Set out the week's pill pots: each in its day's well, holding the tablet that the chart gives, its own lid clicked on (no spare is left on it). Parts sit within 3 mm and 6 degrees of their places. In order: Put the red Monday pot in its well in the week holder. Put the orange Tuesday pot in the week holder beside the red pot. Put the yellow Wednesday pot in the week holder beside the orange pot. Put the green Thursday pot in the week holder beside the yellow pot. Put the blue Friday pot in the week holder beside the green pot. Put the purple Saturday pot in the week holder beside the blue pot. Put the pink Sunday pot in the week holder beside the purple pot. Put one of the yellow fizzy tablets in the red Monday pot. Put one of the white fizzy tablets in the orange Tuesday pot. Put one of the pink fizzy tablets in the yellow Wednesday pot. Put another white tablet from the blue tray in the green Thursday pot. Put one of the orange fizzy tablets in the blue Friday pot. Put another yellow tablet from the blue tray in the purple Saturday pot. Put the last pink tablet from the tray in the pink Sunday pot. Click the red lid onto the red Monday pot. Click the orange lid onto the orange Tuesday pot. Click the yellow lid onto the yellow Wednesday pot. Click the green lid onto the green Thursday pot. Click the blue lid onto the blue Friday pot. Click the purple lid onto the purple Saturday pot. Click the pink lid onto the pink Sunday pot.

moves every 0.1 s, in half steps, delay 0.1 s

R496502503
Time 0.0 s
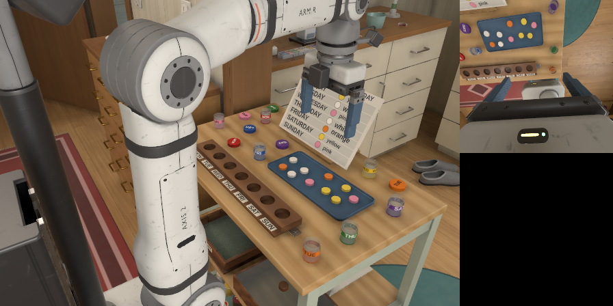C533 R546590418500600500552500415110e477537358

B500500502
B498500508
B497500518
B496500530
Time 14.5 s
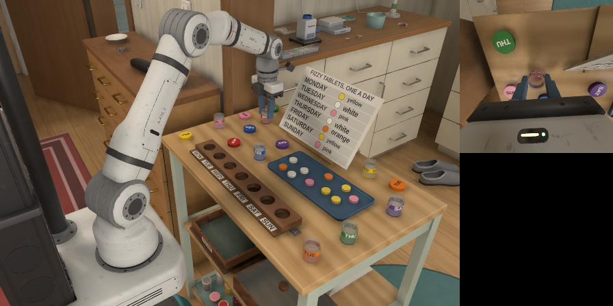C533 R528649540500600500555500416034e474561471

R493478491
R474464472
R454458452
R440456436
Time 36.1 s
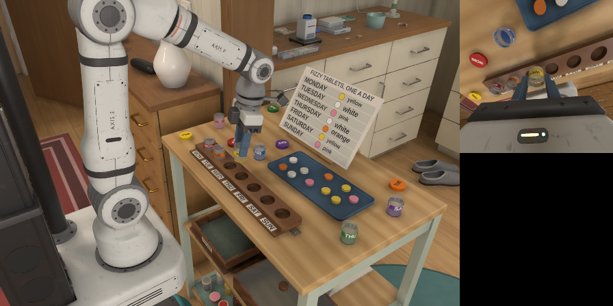C533 R502638467484598494530499405034e444538426

R473520506500486500500
R490512503500494502500
R498506500
hold
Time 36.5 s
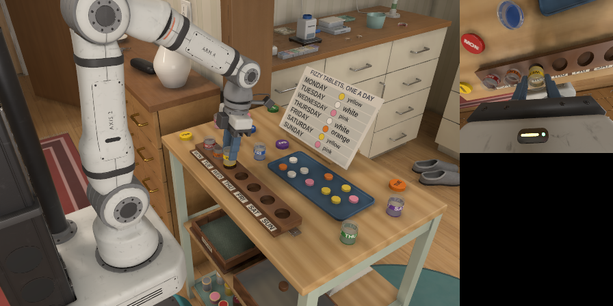C533 R497641468484598493540499408034e441538425

hold
R500510500
R500518502
R500520502
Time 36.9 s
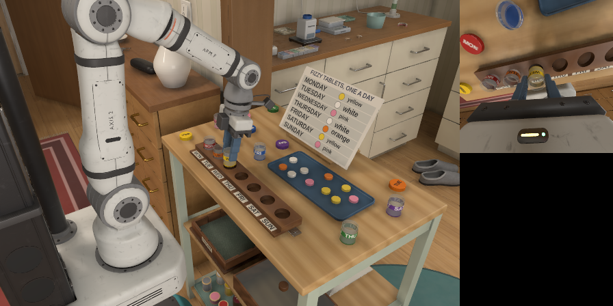C533 R497642468484598493539500408034e442538426

R500520500
R500520500
R500518500
R500512500
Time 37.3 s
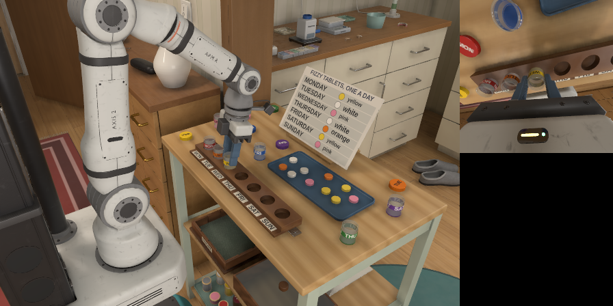C533 R497646468484598493539500408034e444538427

hold
hold
R500502500500500500510
R500502500500500500509
hold
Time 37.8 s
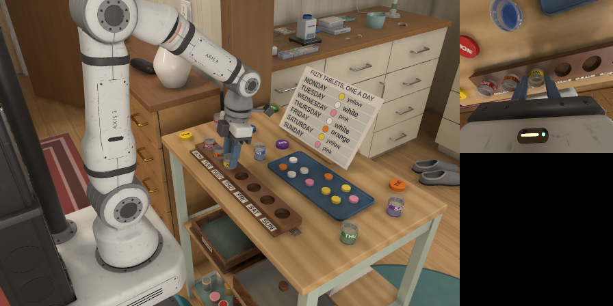C533 R497647468484598493539500408034e444538428

hold
hold
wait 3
R500486500
R502470498
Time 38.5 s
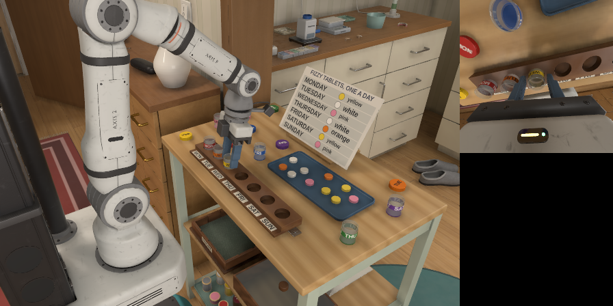C533 R497647468484598493539500408043e444538428

R507462493500498500500
R518464483500498500508
R539466462500496500500
R558468441500494500500
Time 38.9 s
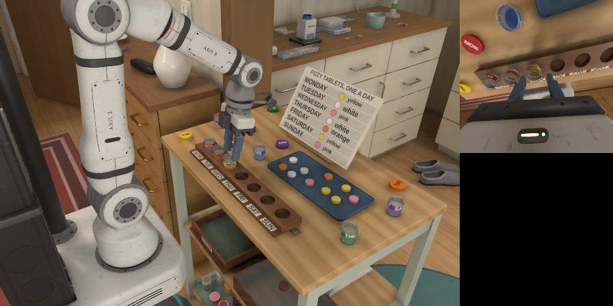C533 R499639467484598493540500408046e441537425

R570474429500494498500
R574478426501494494500
R576482424503494492500
R576486426503494492500
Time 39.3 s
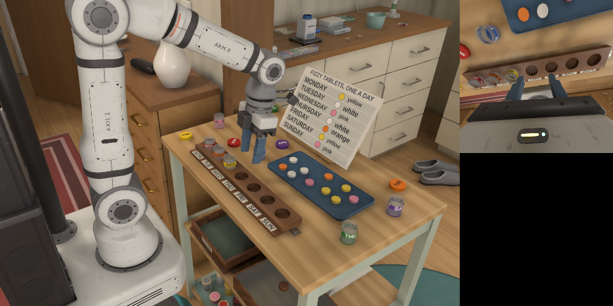C533 R512633453486599493544500410051e443538424

R571494435504496489500
R559502445504496487500
R541506462506496485500
R532506473506498485500
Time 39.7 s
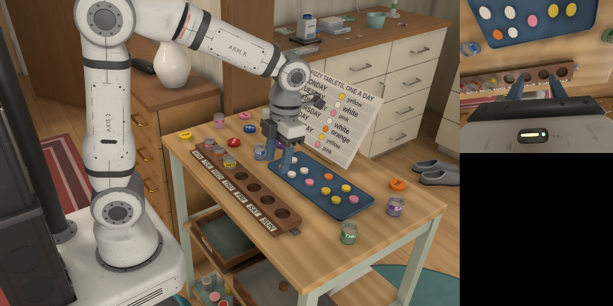C533 R527631439493600497547500412051e447538423

R539508464503498492500
R555512447501496496500
R569516433500496498500
R572518427500496500500
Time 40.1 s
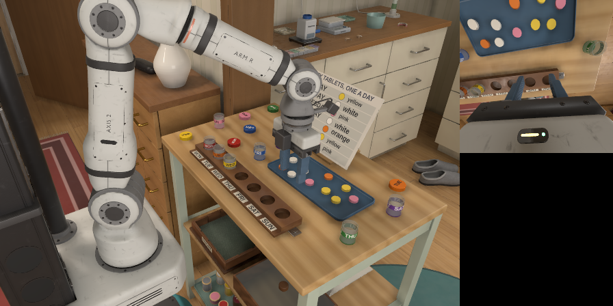C533 R536632430500600500549500413051e451539422

R576520424498494500500
R576520424
R570522427500496498500
R563524434500496498500
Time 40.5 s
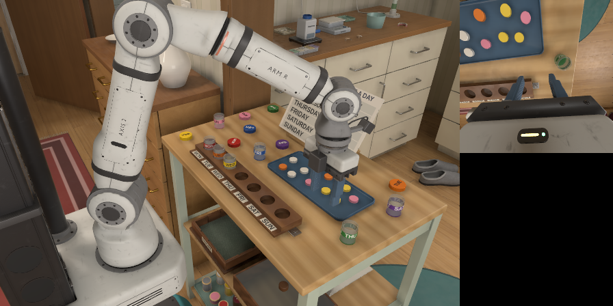C533 R551636414499600500552500415051e466542419

R548522453500496500500
R528520474498496500500
R510512488
hold
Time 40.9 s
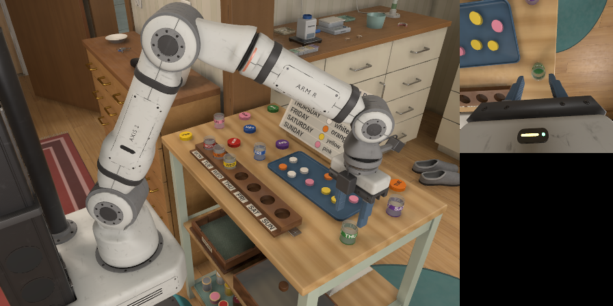C533 R561640404499600500555501416051e477547415

hold
hold
R500516500
R500528500
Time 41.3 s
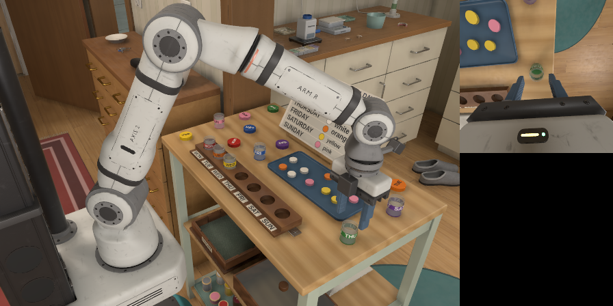C533 R562640403499600499555500416051e477547415

R500538500
R500540500
R500532500
R500520500
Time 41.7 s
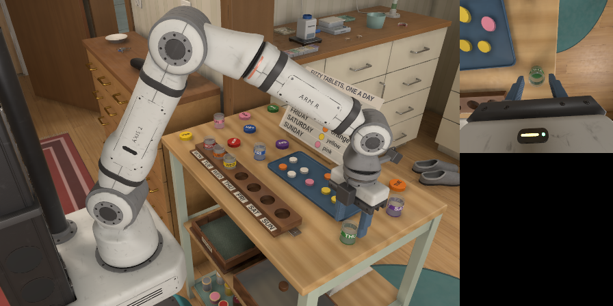C533 R562647403499600499555500416051e480548415

hold
R500504500
R500502500500500500479
hold
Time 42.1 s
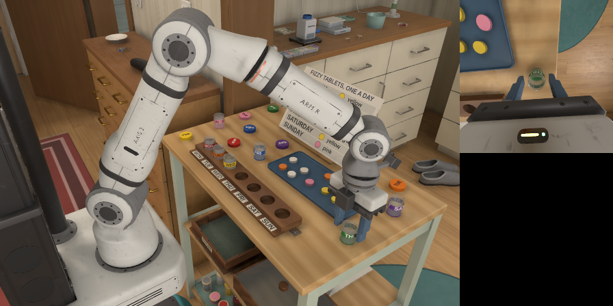C533 R562649403499600499555500416051e481549414

hold
hold
hold
hold
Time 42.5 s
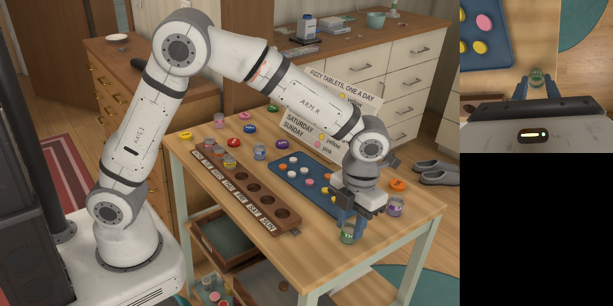C533 R562649403499600499555500416034e481549414

R500502500500500500494
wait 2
R498492500
R493480505
R471468522
R450464542
R432464557
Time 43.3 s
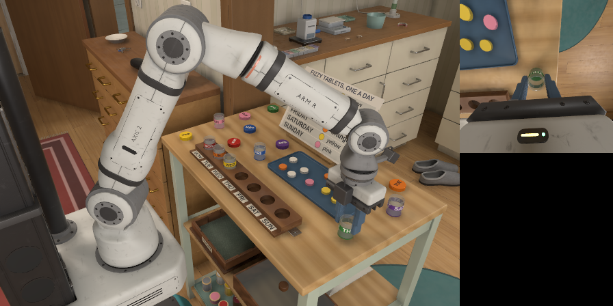C533 R559645405499600499555500416034e477547416

R422466562
R419468565
R417470565
R417474567
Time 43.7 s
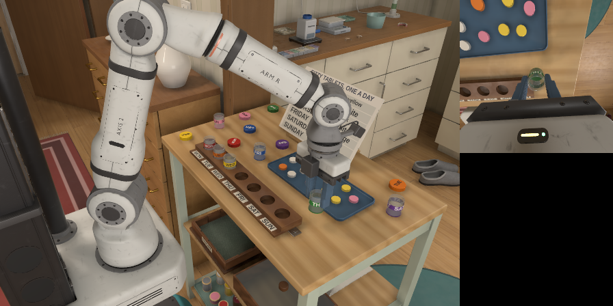C533 R544637418500600499555499416034e460540420

R417480569
R420492573
R422504576
R425514578
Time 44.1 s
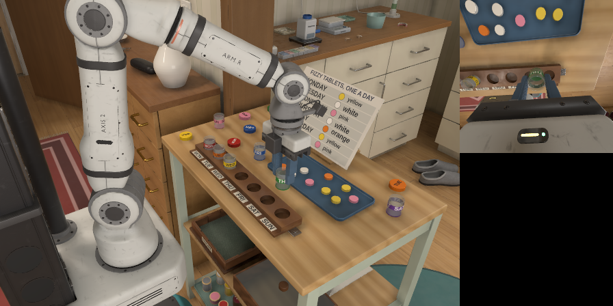C533 R526633433500600499555499416034e442538422

R427522578
R432530575
R441534567
R459530549
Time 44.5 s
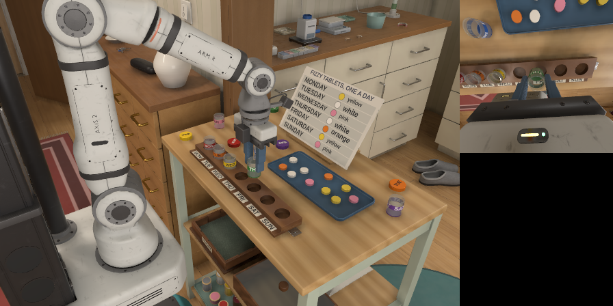C533 R511637449500600498555499416034e434537420

R476526528
R490516514502500500500
hold
R500502500
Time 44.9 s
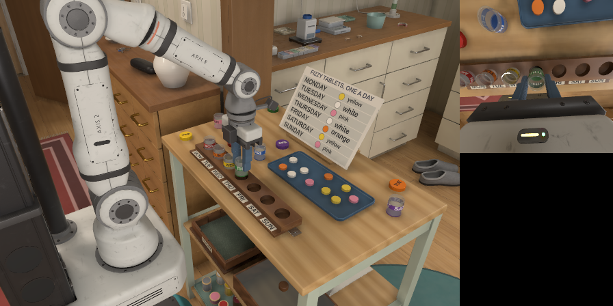C533 R505642456500600499555499416034e433537420

hold
hold
hold
R500510500
R500518500
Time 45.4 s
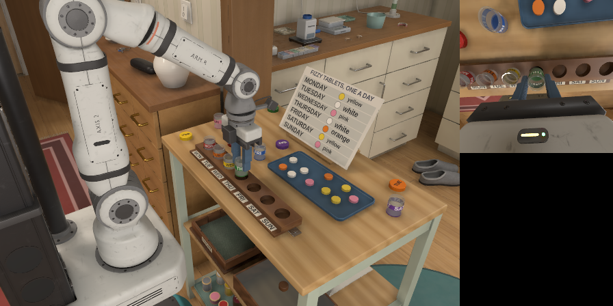C533 R505642456500600499555499416034e433537420

R500522500
R500520500
R500520500
R500518500
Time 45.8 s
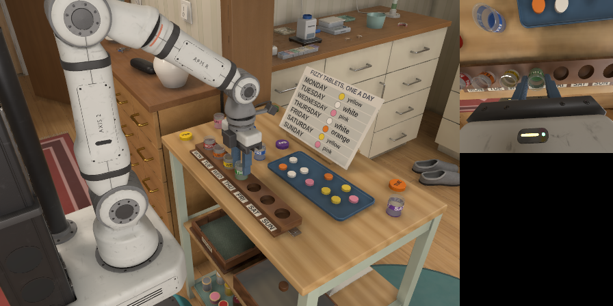C533 R505645456500600499555499416034e435537421

R500512500
hold
hold
R500504500500500500510
R500504500500500500509
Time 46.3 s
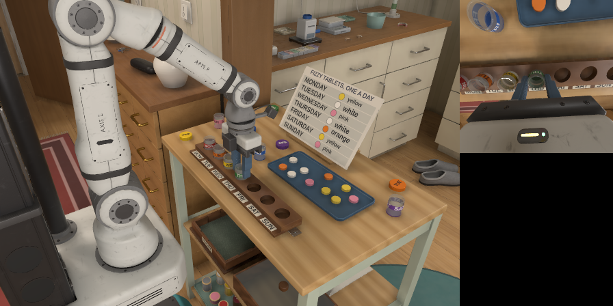C533 R505647456500600499555499416034e436537422

hold
hold
hold
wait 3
R500488500
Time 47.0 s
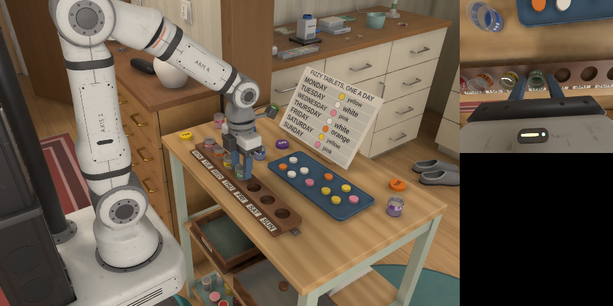C533 R505647456500600499555499416043e437537422

R500472502
R503456510
R509450523500500500508
R521450547
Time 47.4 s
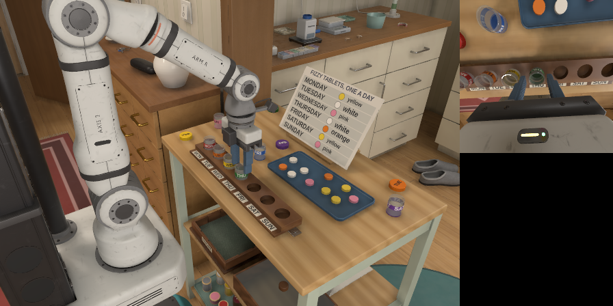C533 R505642457500600499555499416043e434537420

R533460570
R541480587
R542498591
R539520583
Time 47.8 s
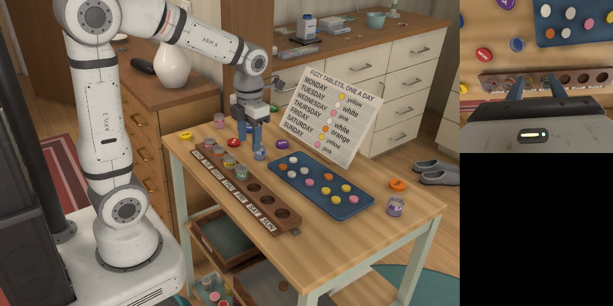C533 R512633470500600499555499416051e440537424

R533536570
R521538545
R509530521
R503518506
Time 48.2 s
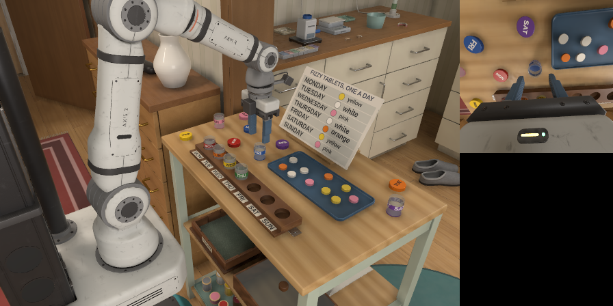C533 R518638485500600499555499416051e452540434

hold
hold
hold
R502514500
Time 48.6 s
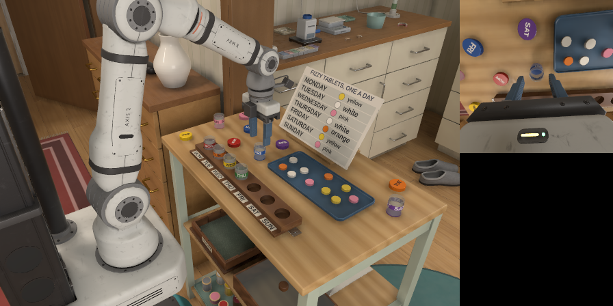C533 R519640486500600499555499416051e453540435

R502528500
R502538498
R500538498
R500530500
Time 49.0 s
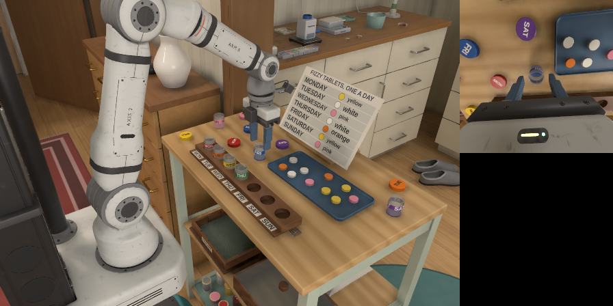C533 R519645486500600499555499416051e455541437

R500520500
R498510500
hold
R500502500
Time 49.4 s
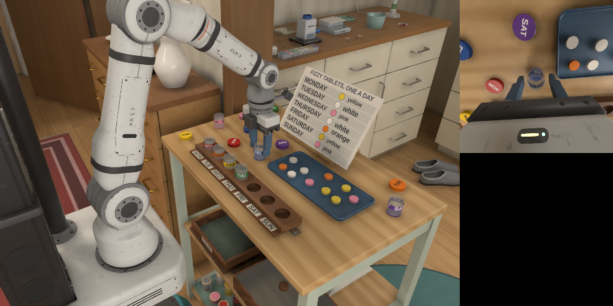C533 R519649486500600499555499416051e457541438

R500502500500500500479
hold
R500502500
hold
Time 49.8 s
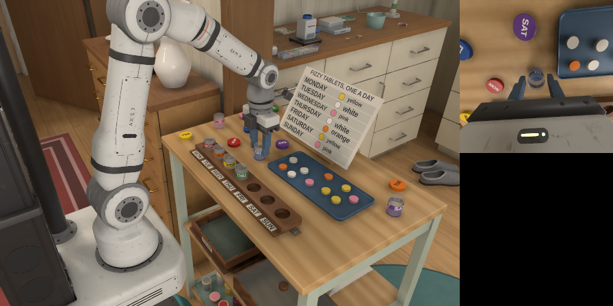C533 R519649486500600499555499416040e457541438

hold
hold
hold
R500502500500500500494
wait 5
R500490498
R501476494
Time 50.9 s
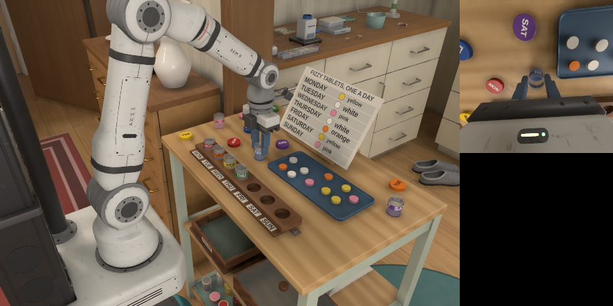C533 R519649486500600499555499416034e457541438

R502462471
R502454447
R503454427
R504458415
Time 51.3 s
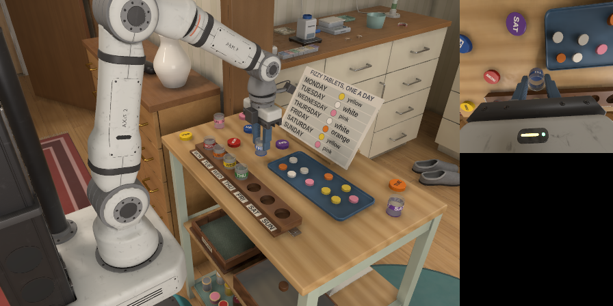C533 R519640478500600500555500416034e452540433

R503468409
R500478405
R494492406
R485504409
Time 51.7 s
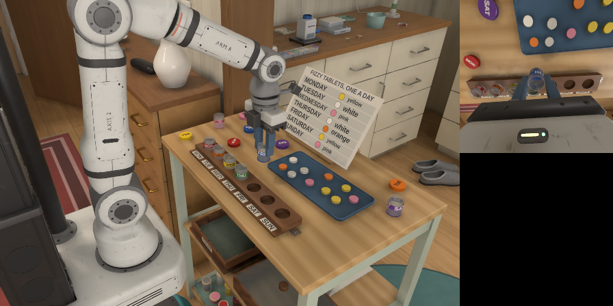C533 R520634459500600500555500416034e443538425

R473524427
R466540448
R474542472
R486532486
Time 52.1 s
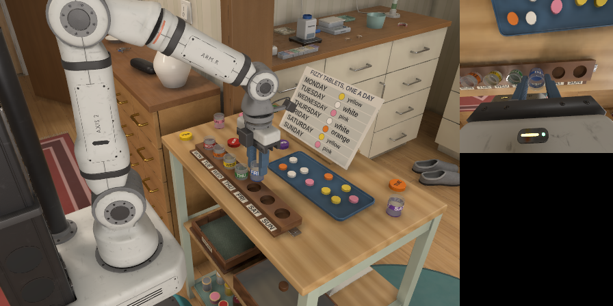C533 R514639445500600500555500416034e436537421

R495518495
hold
hold
hold
R500508502
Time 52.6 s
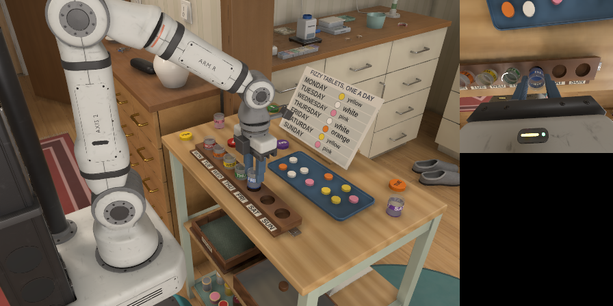C533 R512642444500600499555499416034e436537421

R500516502
R500520500
R500522500
R500520500
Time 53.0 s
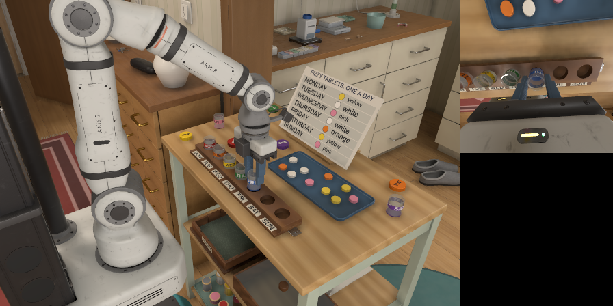C533 R513644444500600499555499416034e437537421

R500518500
R500512500
hold
hold
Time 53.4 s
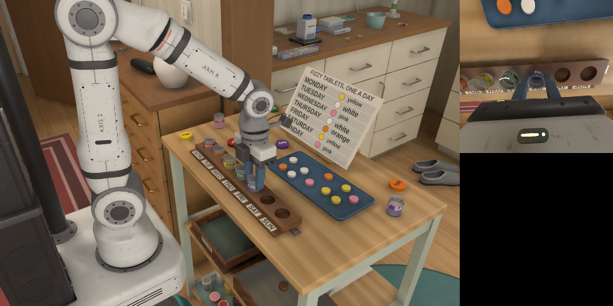C533 R512647444500600499555500416034e439537422

R500502500500500500510
R500502500500500500509
hold
hold
hold
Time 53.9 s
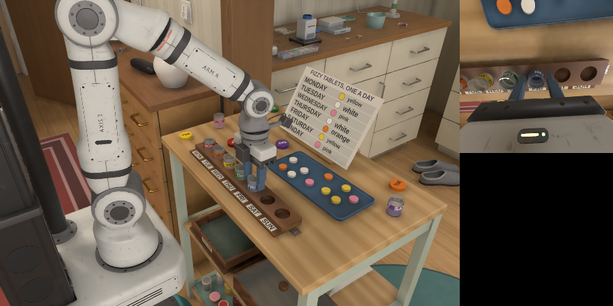C533 R512647444500600499555500416043e439537422

hold
R500486500
R502470500
R510462499
R525464494500500500508
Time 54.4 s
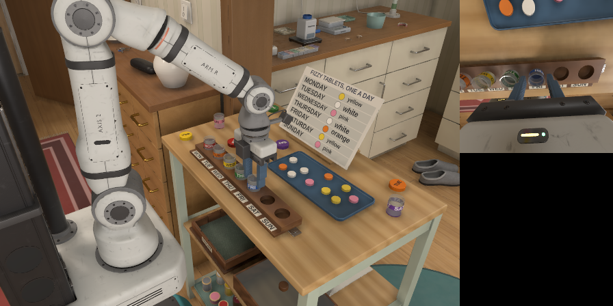C533 R513644444500600499555499416043e437537421

R555466490
R583470484
R600474479
R604478477
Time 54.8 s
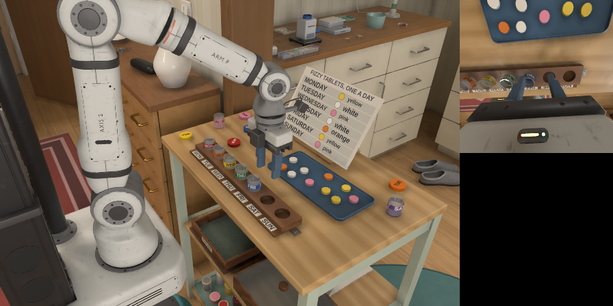C533 R523636442500600500555500416051e442537422

R606486476500500500500
R608492476
R608502476
R603508475
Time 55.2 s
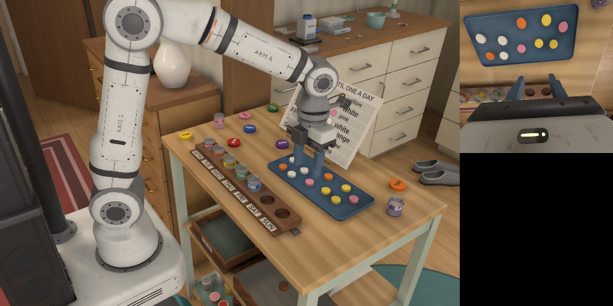C533 R546632437499600500555500416051e461541424

R603514475
R605516474
R605518474
R605520474
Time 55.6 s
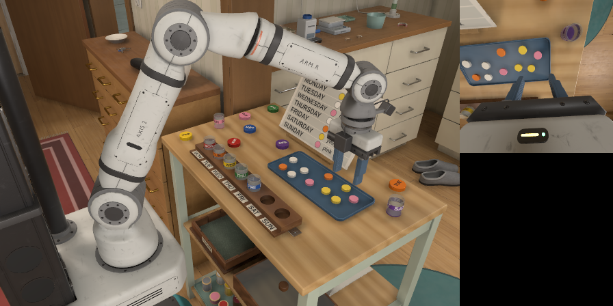C533 R568634431499600500555500416051e480548424

R600522477
R590524479
R564522484
R537520490
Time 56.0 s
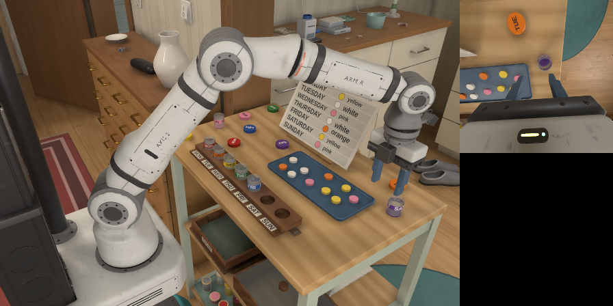C533 R590638426499600500555500416051e499561423

R516512496
hold
hold
hold
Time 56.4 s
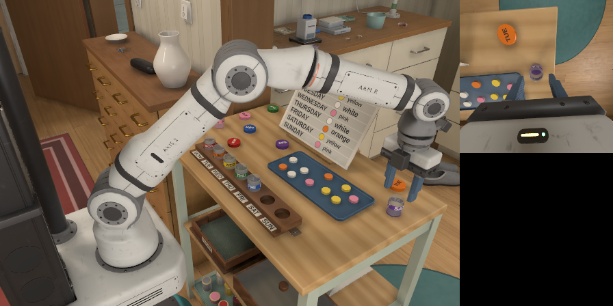C533 R595640424500600500555500416051e504565422

R498516500
R498528500
R498538500
R500538500
